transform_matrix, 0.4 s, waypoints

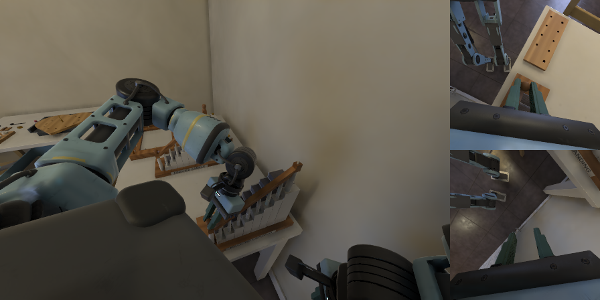R 325 -55 151, 0 -1 -100, 89 45 -1, 34. L 287 243 175, -49 10 -86, 22 98 -1, 18. Base. Head 44 38. Camera 161 60 608, 57 55 -62, 69 -72 0
right matrix: -0.447 0.895 -0.002 0.325 0.895 0.447 -0.013 -0.055 -0.011 -0.007 -1.000 0.151; gripper: 0.034
left matrix: -0.842 0.219 -0.493 0.287 0.193 0.976 0.105 0.243 0.504 -0.007 -0.864 0.175; gripper: 0.018
base: 0.000 0.000 0.000
head: 0.766 0.664

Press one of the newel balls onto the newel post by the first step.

right matrix: -0.447 0.895 -0.002 0.325 0.894 0.447 -0.013 -0.055 -0.011 -0.008 -1.000 0.151
left matrix: -0.842 0.219 -0.493 0.286 0.193 0.976 0.105 0.243 0.504 -0.007 -0.864 0.166; gripper: 0.000
